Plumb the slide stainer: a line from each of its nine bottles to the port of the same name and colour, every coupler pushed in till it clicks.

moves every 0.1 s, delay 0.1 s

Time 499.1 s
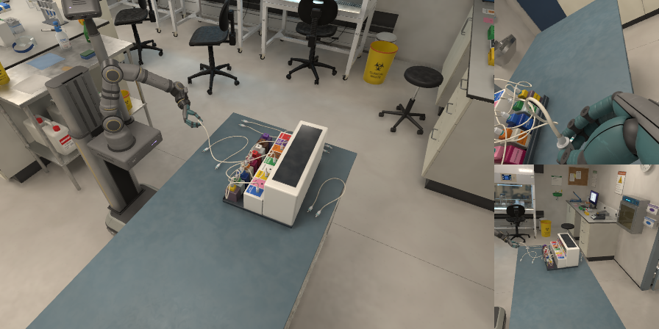C546 R436731544589531466455543422008t513529604i521549605m506549605e343668558

hold
hold
Rt503515495m499493497
hold
hold
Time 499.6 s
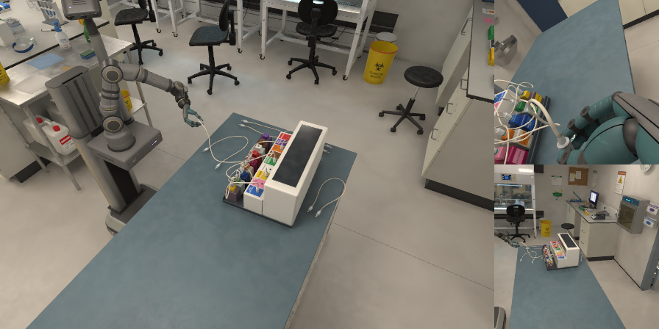C546 R436730544589531466455542421008t513529604i521549605m505549605e343668558

R500500500
hold
hold
R500500499 B504500500
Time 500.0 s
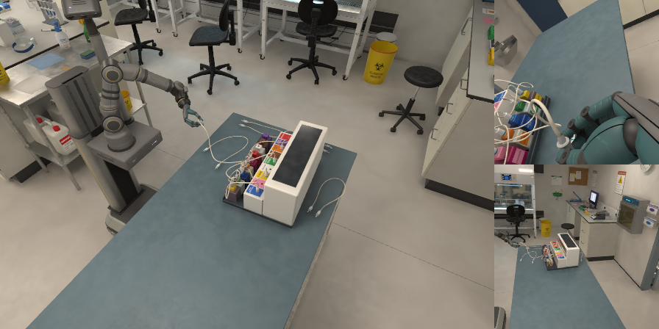C546 R436730544589530466455542421008t513529604i521550606m505549605e343668558

B517500499
B533500499
B546501498
B548501498
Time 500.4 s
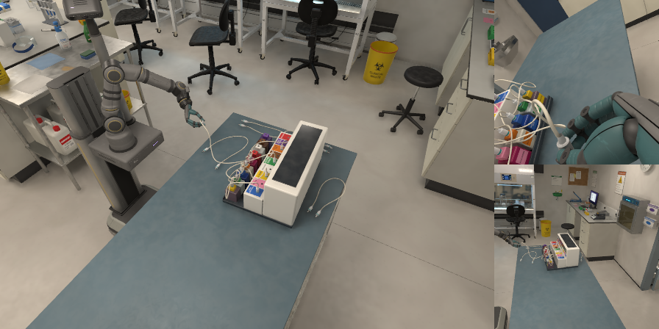C546 R441729542589530466455542421008t513529604i521550606m505549605e348668556

B541501499
R498499500 B524500500
hold
hold
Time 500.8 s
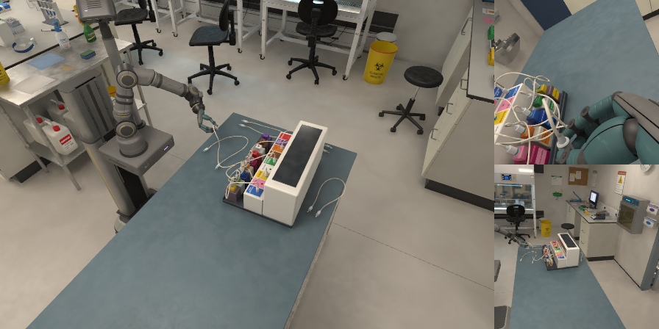C546 R456730533589531465455542422008t514529604i521550606m505549605e362668548

hold
Rt501515494i498491496m500494497
hold
hold
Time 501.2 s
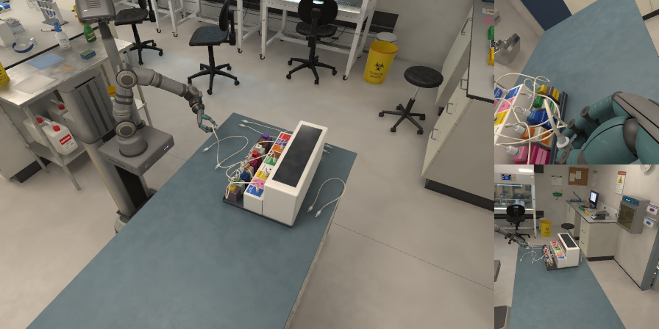C546 R455730533589530465455542421008t513529604i521550606m505549605e362668548

hold
R507497493500499500500
R516495486500498499500
R531490474499497499500
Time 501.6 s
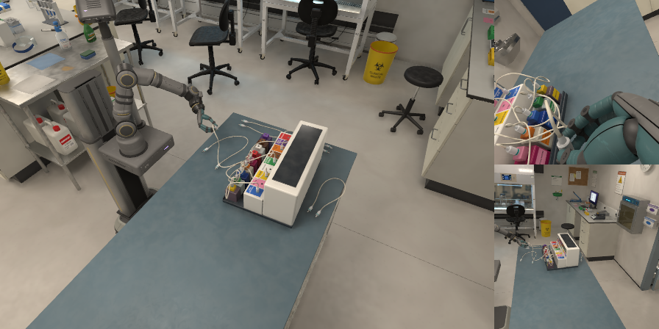C546 R456730533589530466455542421008t513529604i521549605m505549605e362668548

R544486463499496499500
R551482451498495500500
R553480442497495501500
R550478434496496503500
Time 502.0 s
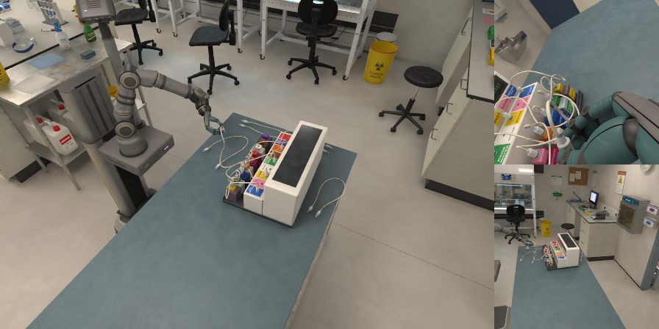C546 R467726524590530468458542419008t513529604i521549605m505549605e367670547

R547478430496497504500
R545478427495497505500
R543480426494497506500
R540485426492495507500
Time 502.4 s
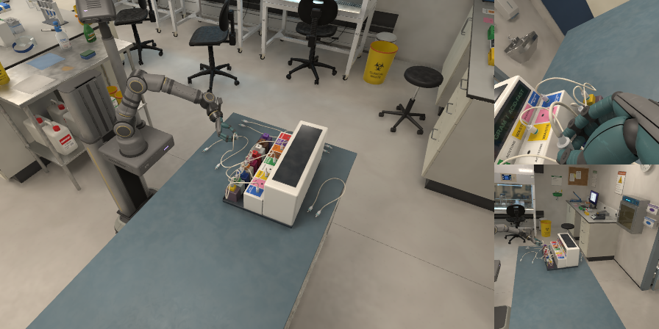C546 R483720503590532470459537416008t513529604i521549605m505549605e377674543

R537490426489493509500
R534498426486489510500
R531504428483486511500
R529513434483485510500
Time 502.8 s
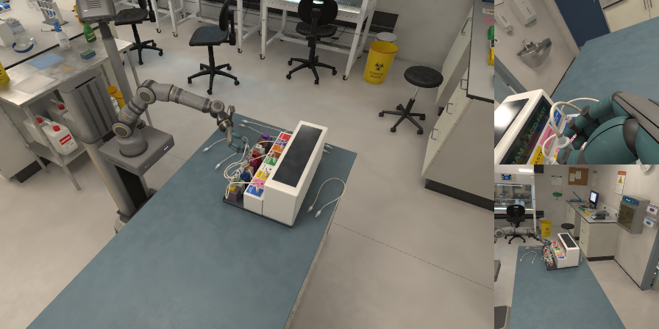C546 R496716480589538473462524411008t513529604i521549605m505549605e388683535

R526521443485487509500
R524531458489491506500
R521538472493494504500
R516539484
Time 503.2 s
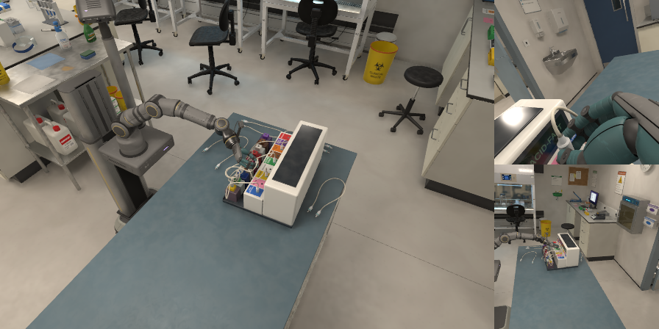C546 R505722461588543479474505404008t513529604i521549605m505549605e396695524

R512536491
R507527495
R505518497
R502509498
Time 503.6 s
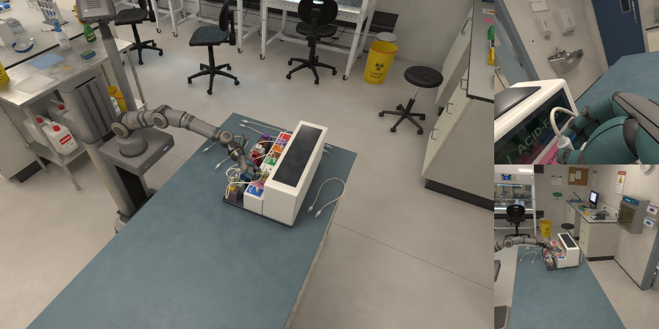C546 R509734457587544480477502403008t513529604i521549605m505549605e401705521

hold
hold
hold
hold
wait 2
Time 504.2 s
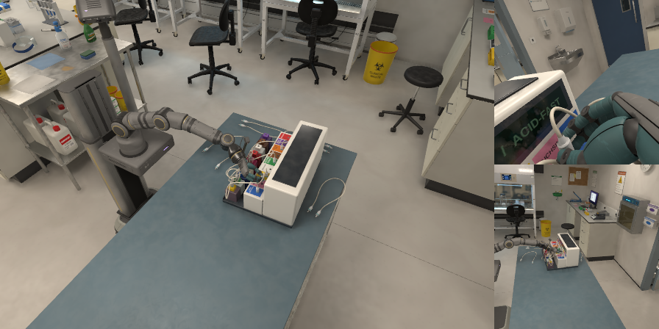C546 R510736457588544480477502403008t513529604i521549605m505549605e402707521

R499499500
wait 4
R499501499
R499504500
R499506500500500499500
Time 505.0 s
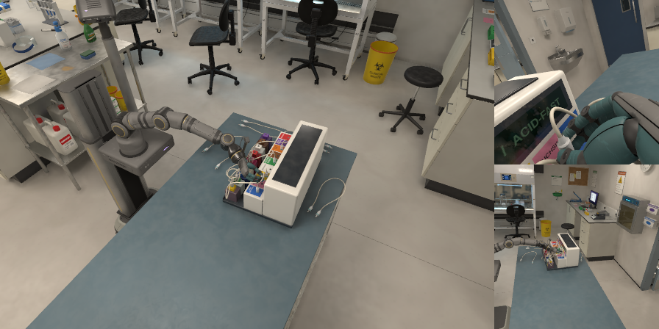C546 R510736457588544480477502403008t513529604i521549605m505549605e402707521

R499507500
R499507500
R499507500e503502505
R500508500
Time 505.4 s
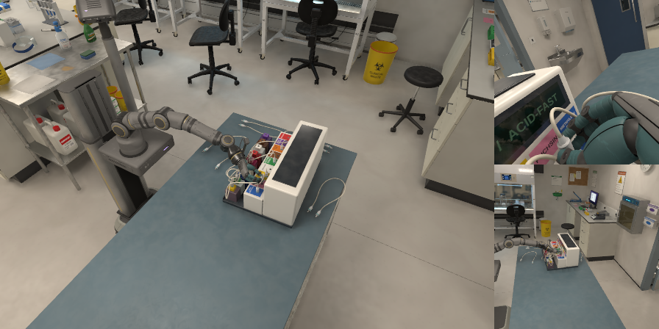C546 R510738457588543480477502403008t513529604i521549605m505549605e402707521

R500508500
R499507499
R499507500
R500505499
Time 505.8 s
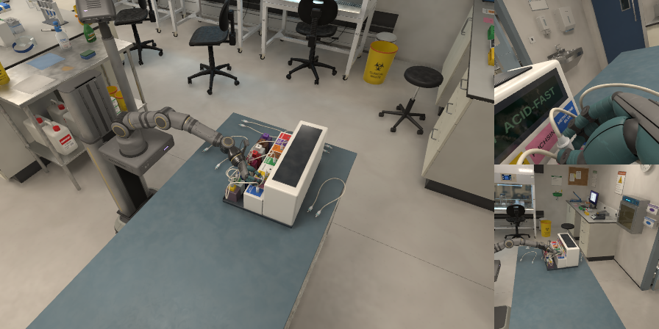C546 R510740457588543480477502403008t513529604i521549605m505549604e403708523

hold
hold
hold
Ri498492498
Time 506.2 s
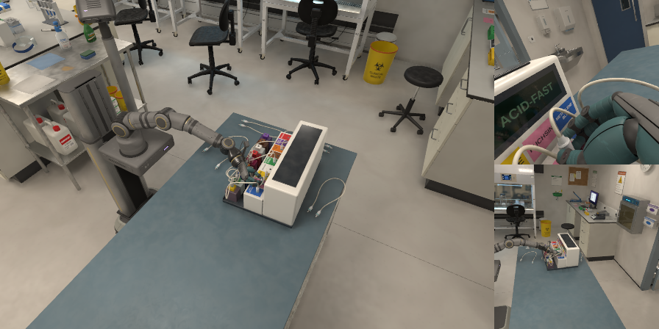C546 R510742457588543480477502403008t513529604i521549605m505549604e403709523

Rt501510497i498495499m500497499
Rt500501499i499502500m500503500
Rt500494501i500506500m500507501
Rt499493501i500506500m500507501
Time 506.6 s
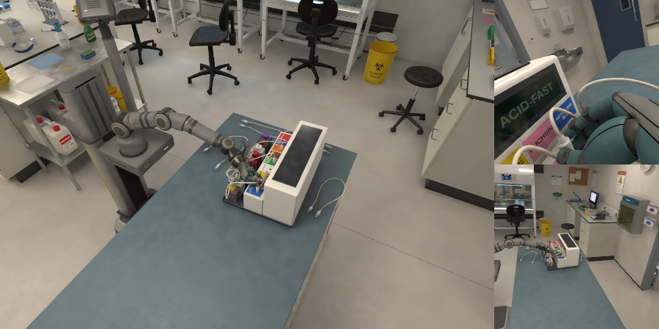C546 R510742457588543480477502403009t513529604i520551606m506550605e403709523

Rt499493501
Rt500496500
Rm500502500
R499499499499501499500t500500499
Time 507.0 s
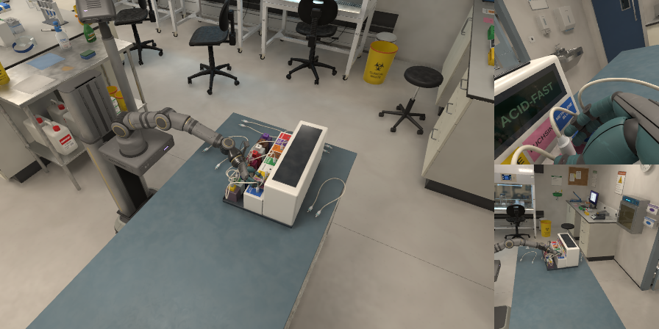C546 R510742457588543480477502403022t513522605i520556606m506556605e403709523

R499498499498501496500t500501500
R499497500497501493500
R500496500496500491500
R500495500496500490500
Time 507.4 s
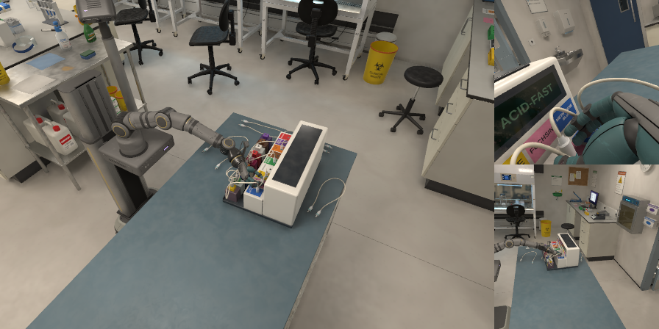C546 R510742457589540478476501403022t513522604i520557606m505556605e403709524

hold
R499498499499500495500
hold
hold
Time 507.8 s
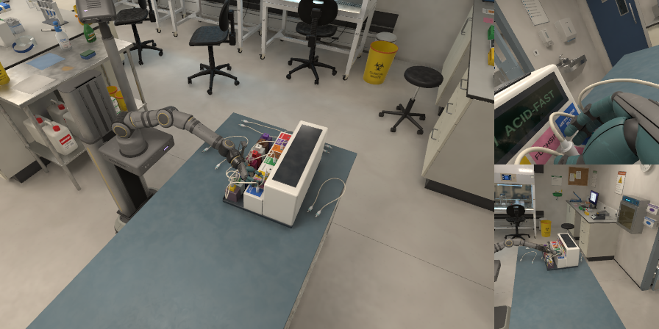C546 R510740457592531477476500403022t513522605i520557606m505556605e404709527

R500499499500500500500
hold
hold
R499500499
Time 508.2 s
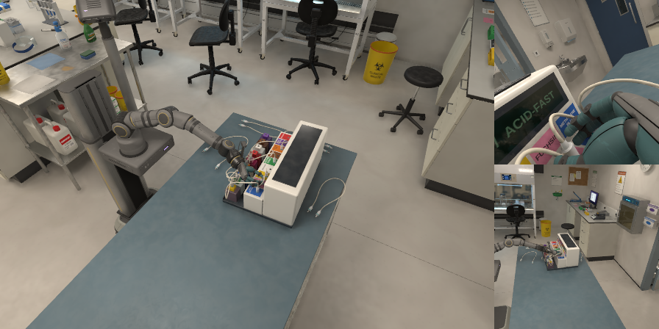C546 R510740457592531477476500403022t513522605i520557606m505556605e404709527

hold
hold
hold
Rt500505500i500494500m500495500
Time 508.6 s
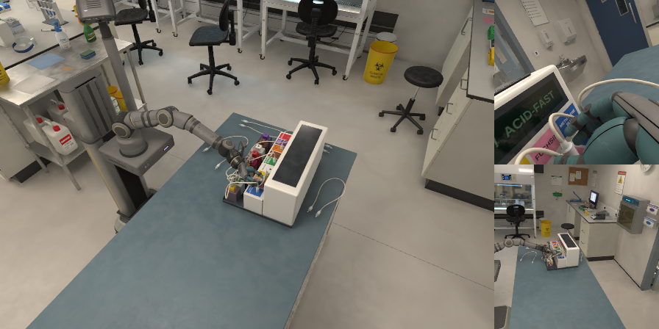C546 R510740457592531477476500403022t513522605i520557606m505556605e404709527

hold
Rt500505500i500493500m500495500
Rt500506500i500493500m500495500
Rt500506500i500493500m500499500
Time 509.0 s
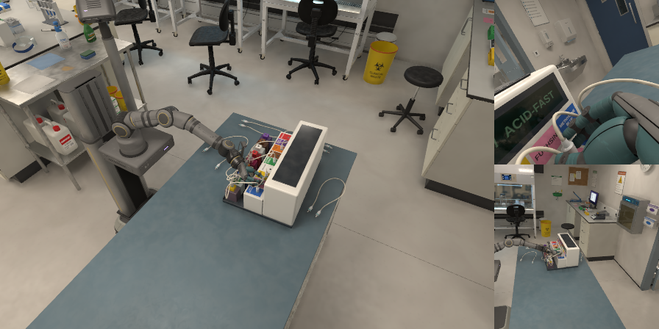C546 R510740457592531477476500403014t513525605i520551606m505552605e404709527

Rt500508499i500493499m500500499
Rt500506499i500492498
Rt500504499i500492498
Rt500506498i499496499
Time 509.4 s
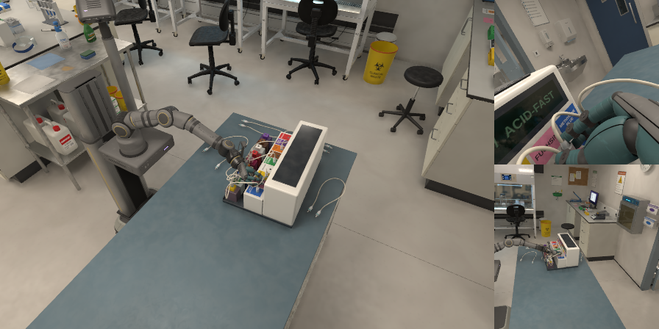C546 R510740457592531477476500403009t513526606i521545606m506552605e404709528

Rt501518494i497494497m500495498
Rt503528489i495489495m499490496
Rt504534484i495486493m499487494
hold
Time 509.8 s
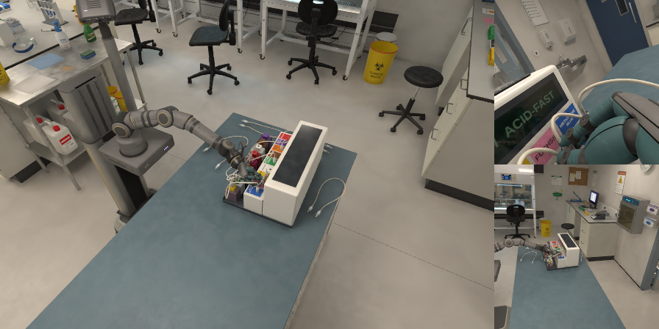C546 R510740457592531477476500403003t512529605i519540605m505550604e404709527

hold
R500501499
R500503499
R500506499
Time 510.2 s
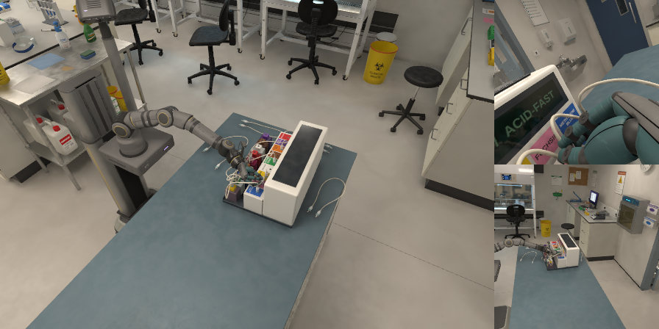C546 R510740457592531477476500403002t512531605i520540605m506550604e404709528

R500508498
R500510498
R500513498
R501515498
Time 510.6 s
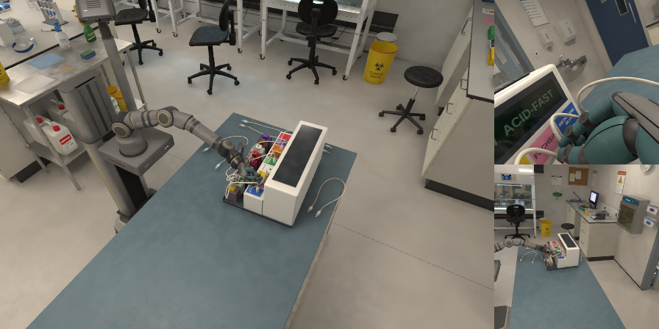C546 R510741457593530477476500403002t513531605i521540605m506550604e404710528

R501517498
R501517498
hold
hold
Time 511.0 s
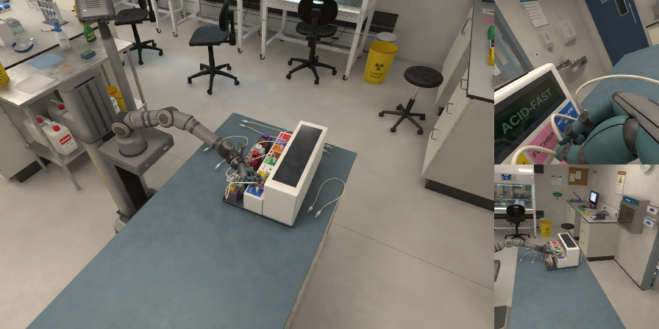C546 R509742457593529477476500403002t516531605i522542605m506550604e405711528

hold
R500507498
R500499499t499520491i496493497m499493497
R499498499t498501498i498506500m499503500
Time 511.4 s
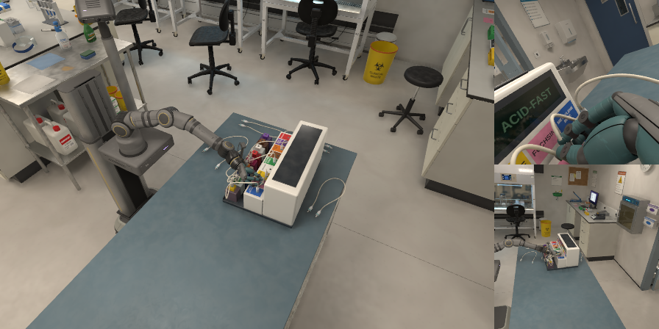C546 R509742458593529477476500403002t516532605i522543605m506550605e405711528

R499498499t497487500i499517500m500510501
R499498499t498485500i500517500m500511501
Rt498485500i501519499m500510500
R493496498t499493500i500519500m499505500
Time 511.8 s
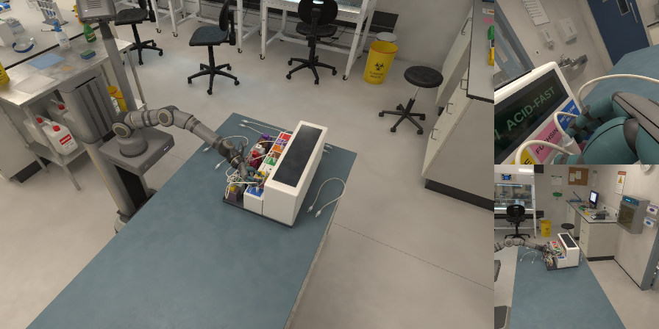C546 R510741458592531477476500403025t513520604i521555605m506560605e404709528

R489495502t500498500i499506500
R480492505t500501500i499499500
R471489506i500496501m500501500e492473529
R470489506
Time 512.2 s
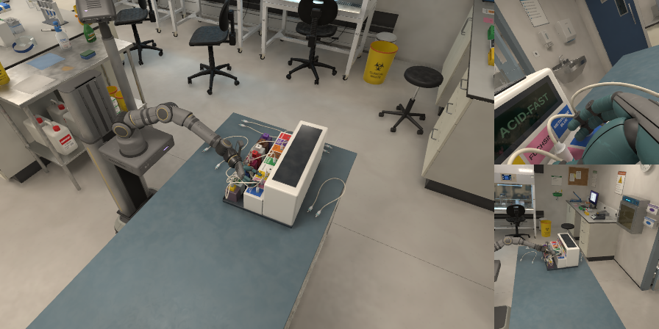C546 R506740459592531477476500403034t513517604i520564605m505563605e403705531

R473490505m500499500
R483494503
R491497501
hold
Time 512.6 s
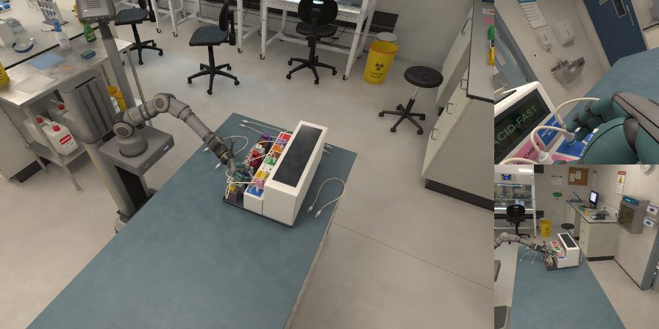C546 R498737460592531477476500403033t513517604i520562606m505562605e401698539

hold
hold
R493497503500500501500t500497500i500503500m500503500
R485494507t500496500i500504500
R471489513501500503500
